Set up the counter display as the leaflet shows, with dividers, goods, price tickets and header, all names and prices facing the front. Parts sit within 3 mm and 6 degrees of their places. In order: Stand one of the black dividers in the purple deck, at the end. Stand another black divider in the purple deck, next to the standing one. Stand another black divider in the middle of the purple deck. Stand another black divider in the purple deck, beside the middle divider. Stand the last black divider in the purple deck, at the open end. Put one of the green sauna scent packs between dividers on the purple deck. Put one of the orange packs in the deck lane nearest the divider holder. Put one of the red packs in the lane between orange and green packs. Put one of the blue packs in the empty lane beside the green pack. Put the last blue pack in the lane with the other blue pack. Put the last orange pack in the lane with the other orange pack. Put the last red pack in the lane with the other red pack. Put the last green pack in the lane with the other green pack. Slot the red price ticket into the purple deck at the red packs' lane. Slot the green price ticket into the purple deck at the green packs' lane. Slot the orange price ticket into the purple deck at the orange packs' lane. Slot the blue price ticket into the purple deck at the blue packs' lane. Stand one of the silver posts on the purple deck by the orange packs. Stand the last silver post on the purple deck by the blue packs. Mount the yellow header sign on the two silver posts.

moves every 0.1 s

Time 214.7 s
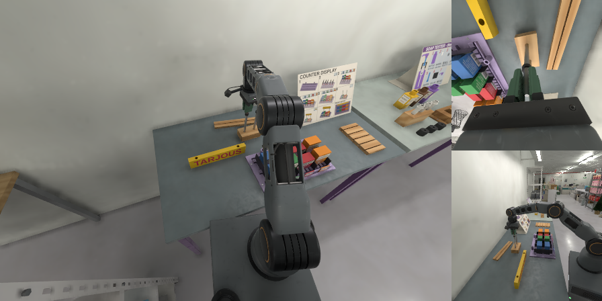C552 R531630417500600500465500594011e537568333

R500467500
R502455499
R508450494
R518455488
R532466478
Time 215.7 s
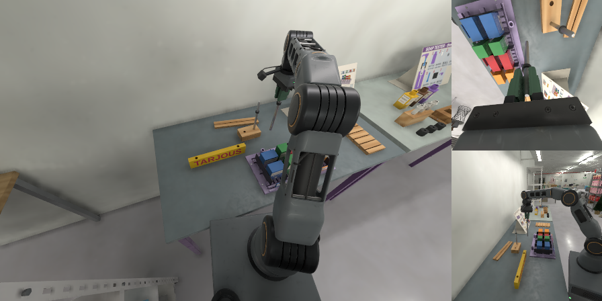C552 R565601399500600500466500594011e548551315

R562491492
R562491500
R562492506500500500500
R559495509
R549506509
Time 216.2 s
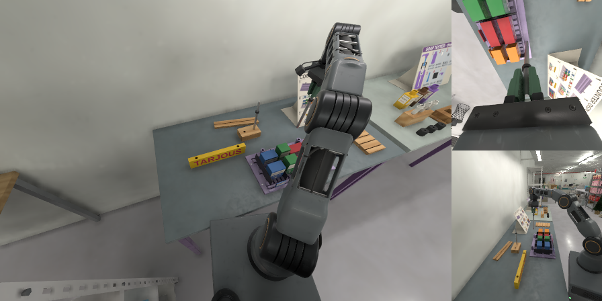C552 R594597399499600500466500594011e562559321

R536520507
R520533504
R509539501
R502536500
R500526500
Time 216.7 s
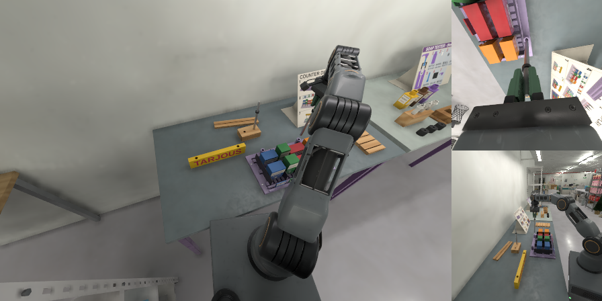C552 R604614401500600500466500594011e567564324

R499515500
R499507500
R499503500
hold
hold
R500500500
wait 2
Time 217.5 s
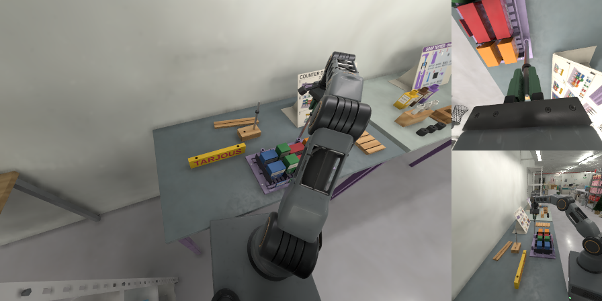C552 R604618401500600500466500594011e567564324

R500501500500501500500
R501503500
R502505500
R501505500
R500505500
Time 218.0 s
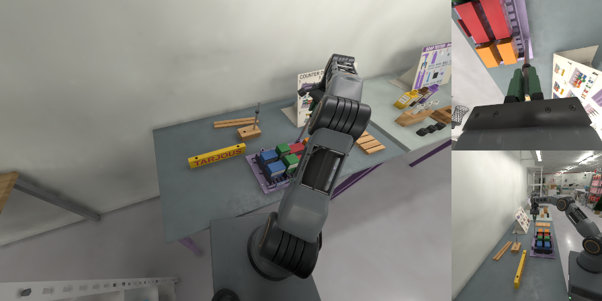C552 R604620401500600500467500594011e567564325

R500506500
R500506500
R500506500
R500505500
R500506500
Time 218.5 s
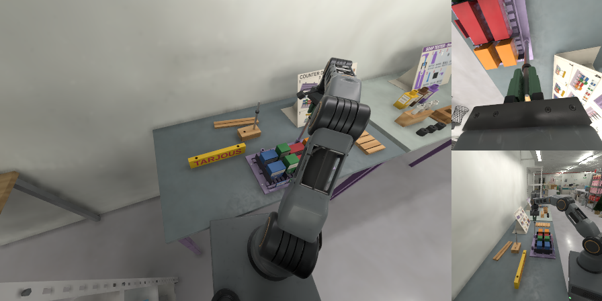C552 R605623401500600500467500594011e567565325

R500506500
R500506500
R500505500
R500505500
R500506500
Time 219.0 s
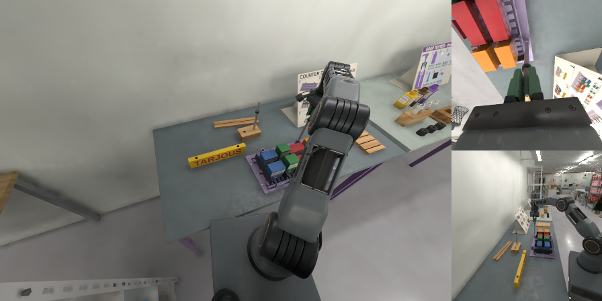C552 R605626401500600500467500594011e567565325

R500506500
R500506500
R500505500
R499505500
R499505500
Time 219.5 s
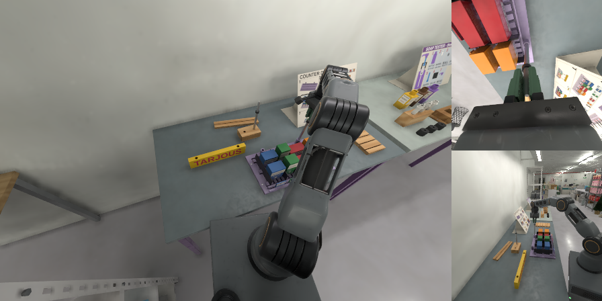C552 R605629401500600500467500594011e568565325

R500504500
hold
hold
R500501500500500500510
R500501500500500500509
hold
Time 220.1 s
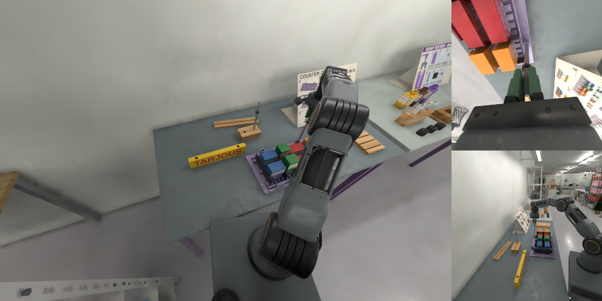C552 R605630401500600500467500594011e568566326

hold
hold
hold
R500496500
R500490500
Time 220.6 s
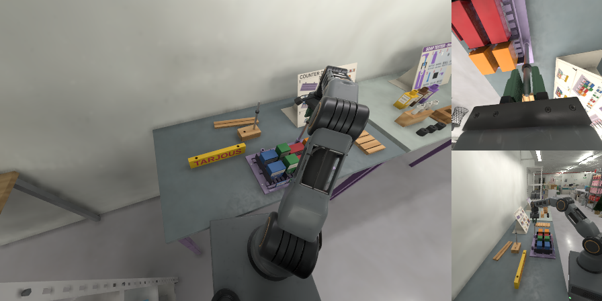C552 R605629401500600500467500594020e568566325

R500478500
R500464500
R496457501500500500512
R490456503
R479467508
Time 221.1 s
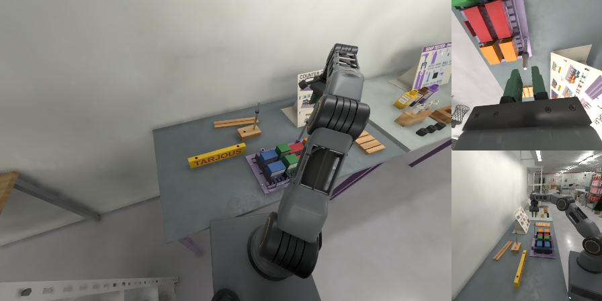C552 R602610402500600500467500594024e566564325

R466483513
R454497517
R446504519
R444508520
R443510520
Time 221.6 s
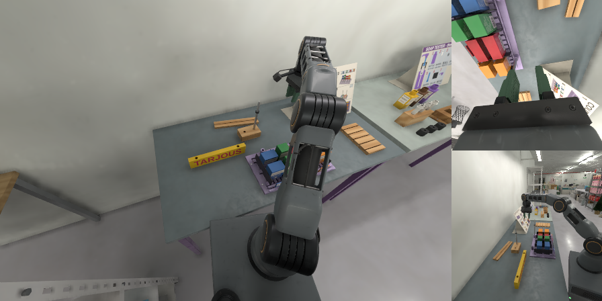C552 R576610411500600500467500594032e556564328

R444510521500499499500
R444509521
R447509519
R454509516
R466510512
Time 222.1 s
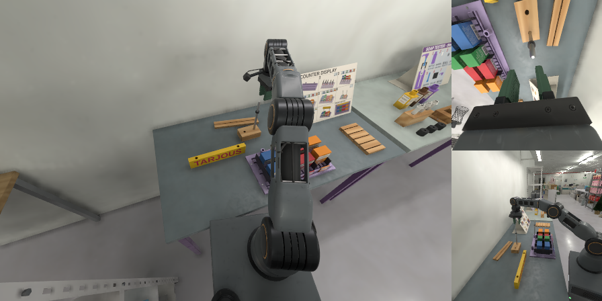C552 R549614421501600500466500594032e545572336

R480513508
R491512504
R498508501
hold
R501501500
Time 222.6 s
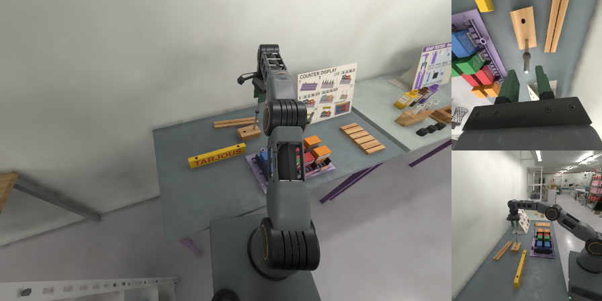C552 R545619423501600500466500594032e542575338

hold
hold
R501505500500499501500
R501510500
R501516500
R500521500500500500490
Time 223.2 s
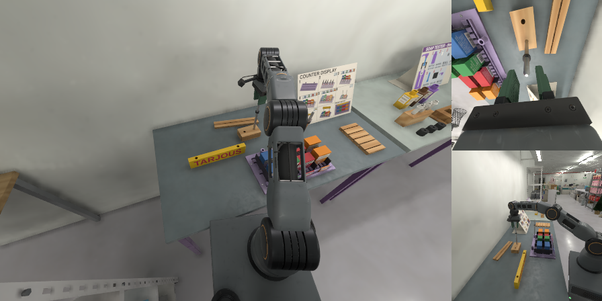C552 R546623423500600500465500594032e543574337

R500524500
R500524500
R500515500
hold
hold
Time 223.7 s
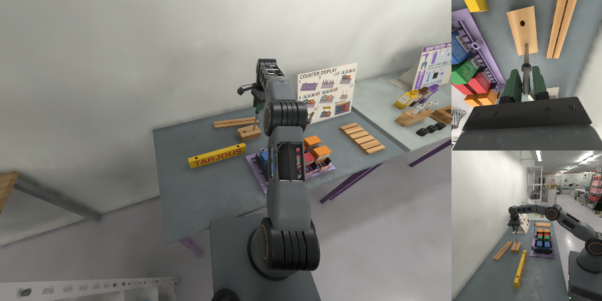C552 R546632423500600500465500594022e543575338

R500500499500500500478
hold
hold
hold
hold
hold
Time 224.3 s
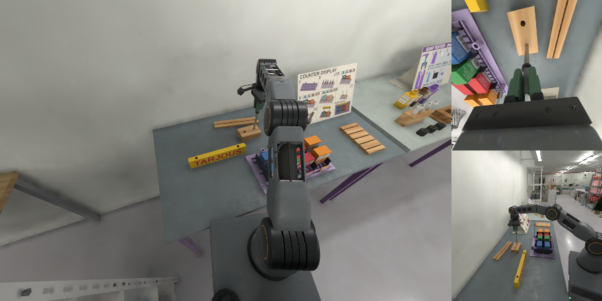C552 R546632422500600500465500594011e543574337

R500492501
R500483501
R500469500
R500457498
R502454492
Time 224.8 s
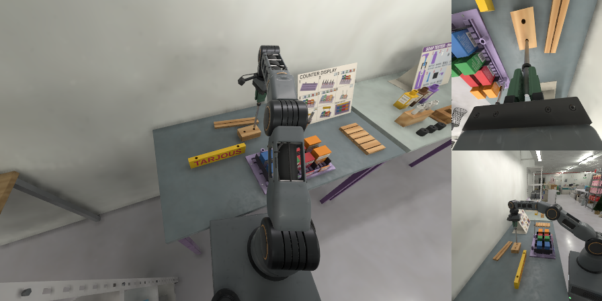C552 R546620422500600500465500594011e543574337

R503461483
R505477472
R506492463
R508502455499501500500
R509507447
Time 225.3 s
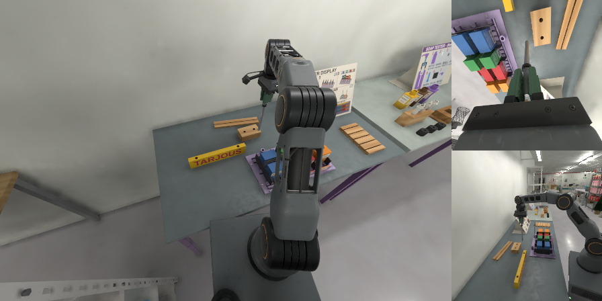C552 R549610404500600500466500594011e544556322

R510510443499501500500
R509510446
R507512459499501500500
R505515476
R502515489
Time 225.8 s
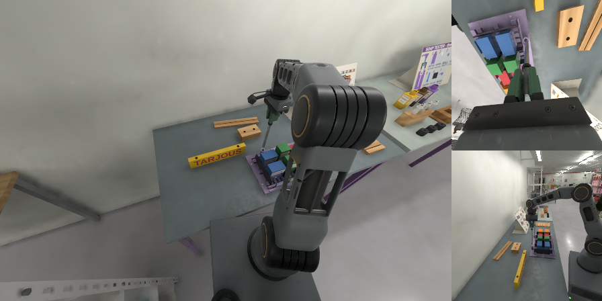C552 R553616383500600500467500594011e544543302

R500510497
R500505499
R500502500
R500501500
hold
hold
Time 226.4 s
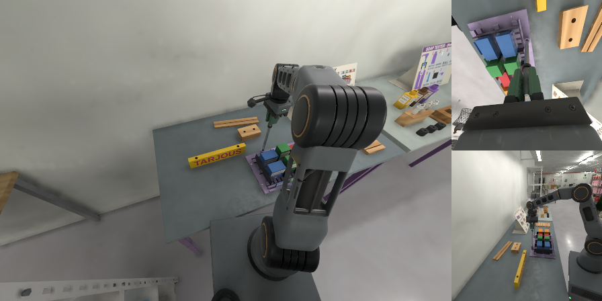C552 R553618383500600499467501594011e544543302

R500500500
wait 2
R500501500
R501502501
R501503501
R500504500
R500505499
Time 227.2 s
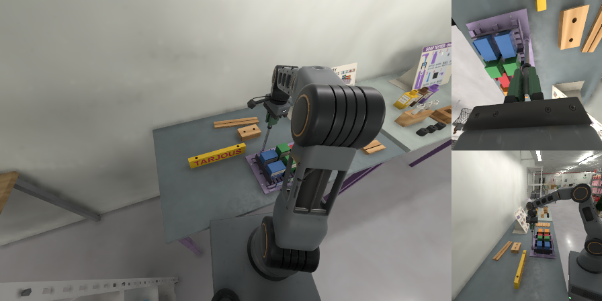C552 R553620383500600499467501594011e544543303

R500506500
R500506501
R500506500
R500505500
R500505500
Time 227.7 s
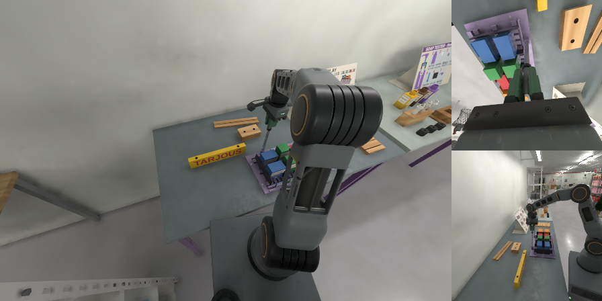C552 R553623383500600499467500594011e545544304

R500506500
R500506500
R500506500
R500505500
R500505500
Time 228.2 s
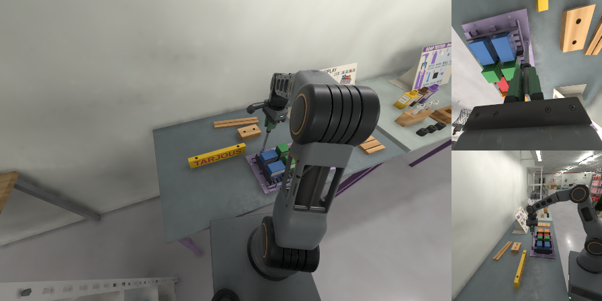C552 R553626383500600499467501594011e545544305

R500505500
R500506500
R500506500
R500506500
R500505500
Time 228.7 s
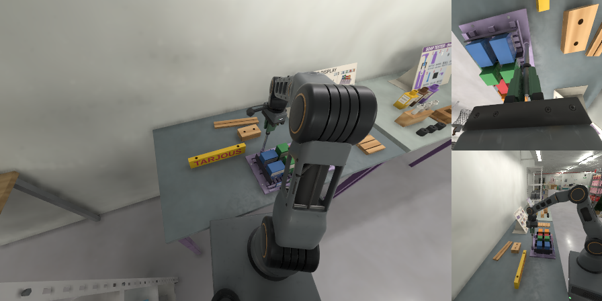C552 R553630383500600499467500594011e545545306

R500504500
hold
R500503500
hold
hold
R500500500
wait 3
R500500500500500500510
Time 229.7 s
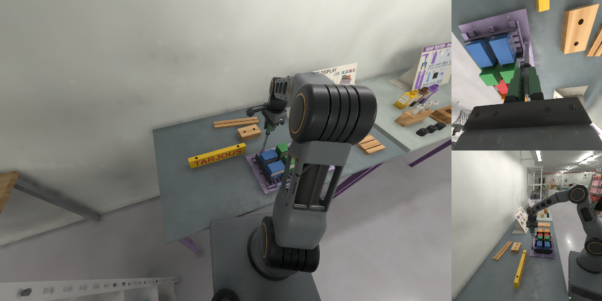C552 R553630383500600500467500594011e545545306

R500500500500500500509
hold
hold
R500499500
R500494500
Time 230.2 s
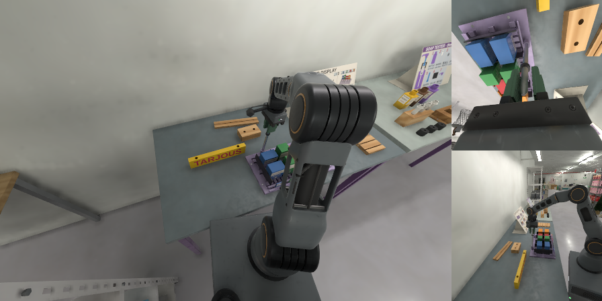C552 R553629383500600499467500594020e545545306

R500485500
R500470500
R499460500500500500526
R495460499
R489471499
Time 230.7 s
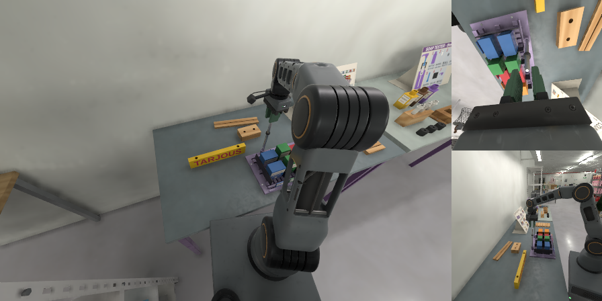C552 R551613383500600500467500594020e544542301

R481489500
R472508499
R463525499500499500500
R457535498
R455539498
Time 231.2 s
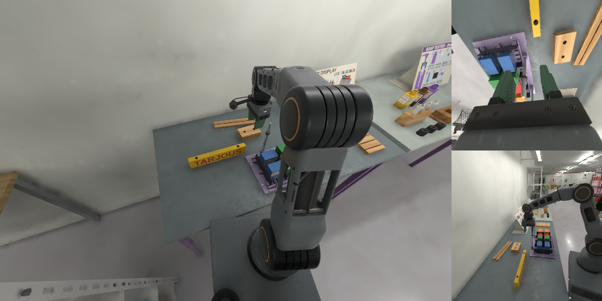C552 R534622382500600500466500594046e540543302

R455540498
R454540498
R455541498
R460541498
R466542499
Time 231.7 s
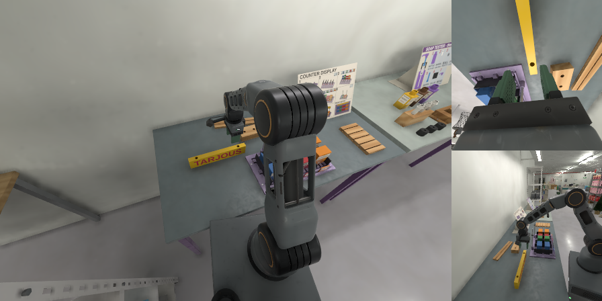C552 R511644381500600500466500594046e531548310

R477542499
R486539499
R495531500
R499522500
R500512501
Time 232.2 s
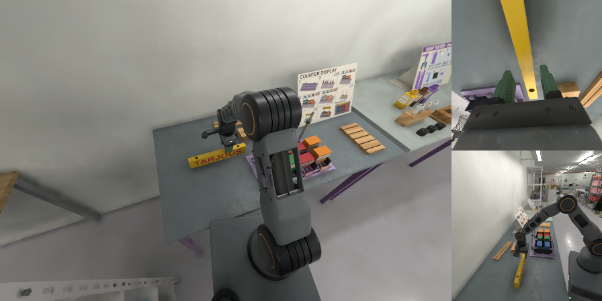C552 R506660381500600500466500594046e525555318

hold
R500501500
hold
hold
R499502500
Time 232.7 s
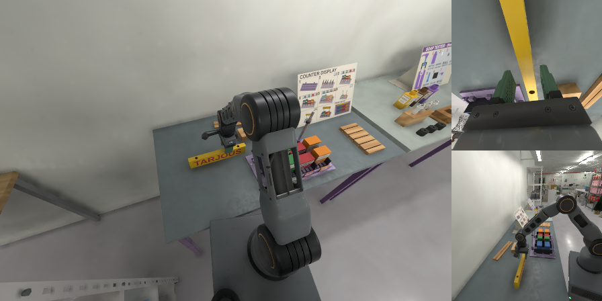C552 R505661381500600500466500594046e525555319

R498506500
R498512500
R499516500500501500488
R500519500
R501519500500500500500
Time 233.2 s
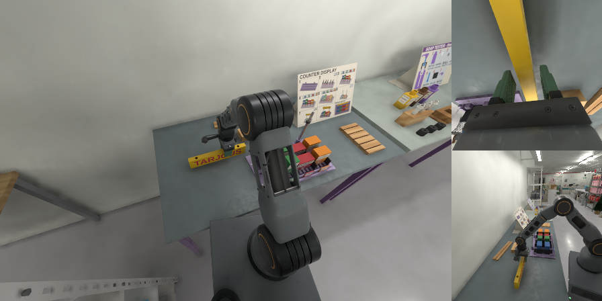C552 R505667381500600500467500594046e524559322

R501512500
R500504500
R500500500
R500500500500500500481
hold
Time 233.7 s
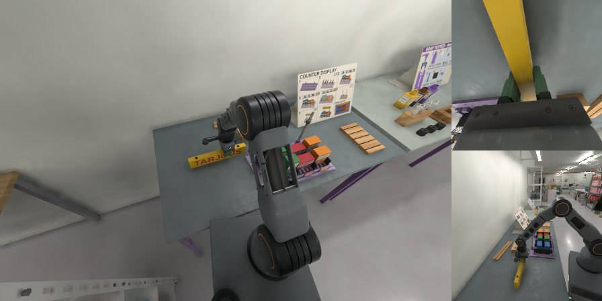C552 R505671381500600500466500594024e523560324

hold
hold
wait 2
R500493501
R502484502
R510473509
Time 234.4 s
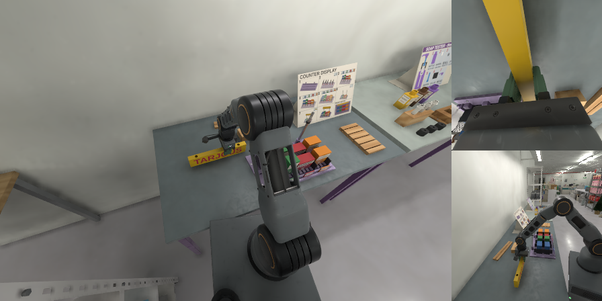C552 R506666382500600500466500594024e524559322

R519467518
R528466528
R535467534
R539467537
R540468536
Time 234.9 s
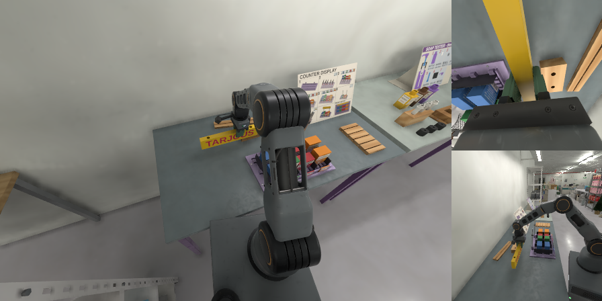C552 R522649398500600500466500594024e532557323

R542467533
R545467528
R548465522
R549465515
R551464507
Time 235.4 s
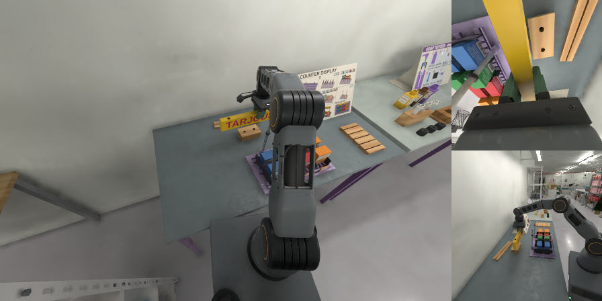C552 R547631409500600500466500594024e542560327

R551465500
R552466493
R552468488
R552468485
R549469485500500500500
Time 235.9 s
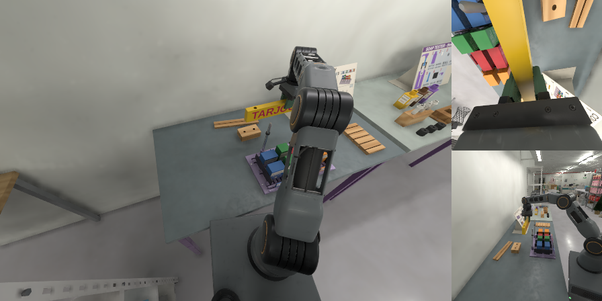C552 R575613404500600500467500594024e553557323

R542474487
R533481490
R522493493
R511505496
R504509499500500500500
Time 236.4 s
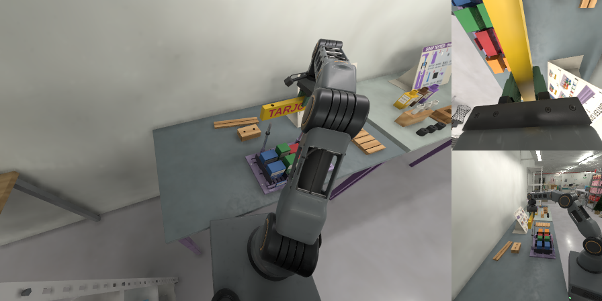C552 R587608400500600500467500594024e559557320

R501505500
R500503500
hold
hold
hold
R500500500
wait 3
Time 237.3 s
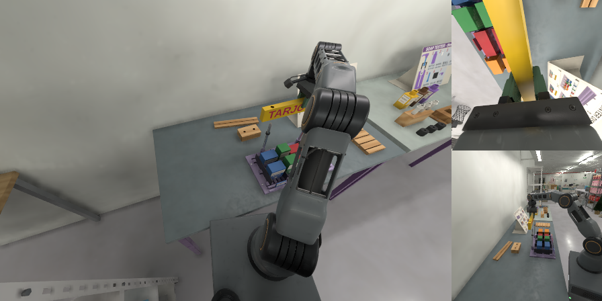C552 R588610400500600500466500594024e559557320

R501500494
R502500489
R503500488500500499500
R503502491
R502505495
